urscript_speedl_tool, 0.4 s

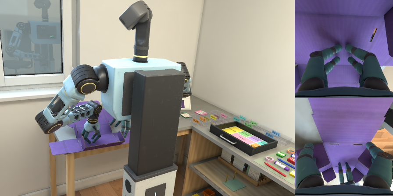R -116 713 1421, -32 93 -19, 51 0 -86, 112, tips 19 -78 125, 19 60 130, -19 79 122, -19 -81 121. L -268 743 1337, -10 98 17, -87 0 -49, 6, tips 19 10 128, 19 -12 128, -19 -18 131, -19 18 131. Base. Camera 1542, 3 32 95, 100 -9 0

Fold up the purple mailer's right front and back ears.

speedl(in_tool([-0.029, 0.007, 0.027, 0.01, 0.28, 0.05]), a=5) # right
rq_move(0) # right
set_thumb([0.000, 0.000, 0.000]) # right
set_index([0.000, 0.000, 0.000]) # right
set_middle([0.000, 0.000, 0.000]) # right
set_ring([0.000, 0.000, 0.000]) # right
speedl(in_tool([-0.006, -0.005, 0.004, 0.01, 0.38, 0.03]), a=5) # left
rq_move(97) # left
set_thumb([0.001, 0.024, -0.003]) # left
set_index([0.000, -0.016, 0.001]) # left
set_middle([0.000, 0.003, -0.001]) # left
set_ring([0.000, -0.005, 0.000]) # left
set_base([0.000, 0.000, 0.000])
